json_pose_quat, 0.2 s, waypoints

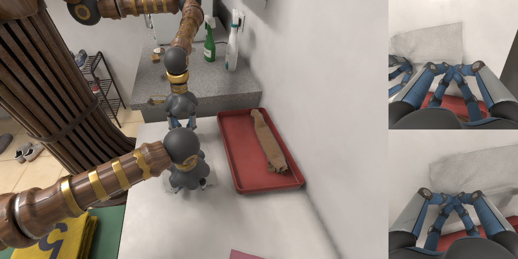R 690 -171 834, -8 22 -97, 40 90 17, 8, tips 0 -16 172, 8 -1 169, 1 12 171, -9 1 170. L 604 -6 872, 9 -21 -97, -92 37 -16, 5, tips 0 14 176, 10 2 174, 1 -11 175, -12 -1 175. Base. Camera 834 -445 1419, -26 62 -74, 94 33 -5
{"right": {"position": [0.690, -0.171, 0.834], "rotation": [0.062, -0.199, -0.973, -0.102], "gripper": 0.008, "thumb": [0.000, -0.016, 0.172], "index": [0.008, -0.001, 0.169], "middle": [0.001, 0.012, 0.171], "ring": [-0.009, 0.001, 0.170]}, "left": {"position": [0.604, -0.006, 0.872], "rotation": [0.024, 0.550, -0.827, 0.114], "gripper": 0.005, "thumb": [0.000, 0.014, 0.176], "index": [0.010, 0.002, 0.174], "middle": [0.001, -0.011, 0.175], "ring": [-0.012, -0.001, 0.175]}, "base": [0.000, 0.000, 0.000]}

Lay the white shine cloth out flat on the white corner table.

{"right": {"position": [0.691, -0.173, 0.831], "gripper": 0.000, "thumb": [0.000, -0.010, 0.170], "index": [-0.001, 0.000, 0.164], "middle": [0.000, 0.000, 0.164], "ring": [0.001, 0.000, 0.165]}, "left": {"position": [0.604, -0.006, 0.871], "gripper": 0.000, "thumb": [0.000, 0.011, 0.174], "index": [0.006, 0.000, 0.172], "middle": [0.000, -0.005, 0.172], "ring": [-0.005, 0.000, 0.171]}, "base": [0.000, 0.000, -0.001]}
